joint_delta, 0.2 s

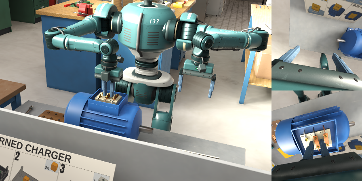R joints 82 24 -83 105 -96 95 81, 408 -45 254, 0 0 -100, 0 100 0, 21. L joints 108 73 -99 119 -81 94 -134, 378 316 325, 0 -1 -100, 0 -100 1, 110. Torso joints 458. Base. Camera 1507 409 850, -86 -26 -44, -31 95 5

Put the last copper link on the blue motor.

R513528513519518512464504 L500499500501500500501500 B500500500
